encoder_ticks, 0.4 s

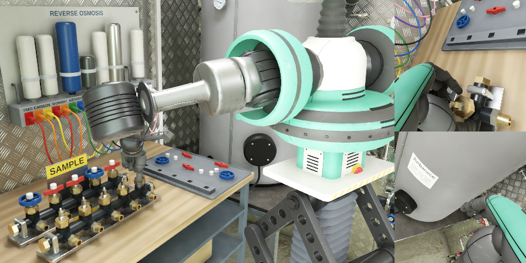R joints 66 118 -15 137 106 -94 58, 265 -355 486, -1 0 -100, 88 -48 -1, 96, tips 15 -12 123, 21 106 124, 4 106 125, -13 107 122, -28 104 102. L joints 59 80 -84 113 65 -31 12, 433 289 87, -1 1 -100, -87 49 1, 29, tips 14 -16 125, 15 -77 126, 6 -44 74, -10 -40 66, -22 -39 60. Torso joints 335. Base. Camera -505 753 597, 77 -56 -32, -58 -81 1
2797,3393,1876,3606,3254,982,2708,96,15,-12,123,21,106,124,4,106,125,-13,107,122,-28,104,102,2719,2960,1091,3333,2792,1691,2186,29,14,-16,125,15,-77,126,6,-44,74,-10,-40,66,-22,-39,60,335,0,0,2048

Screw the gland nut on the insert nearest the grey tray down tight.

2798,3394,1875,3606,3254,983,2707,96,15,-12,123,21,106,124,4,106,125,-13,107,122,-28,104,102,2649,2907,1145,3427,2377,1398,2905,29,15,-16,125,15,-77,126,6,-43,74,-10,-40,66,-21,-39,60,335,0,0,2048
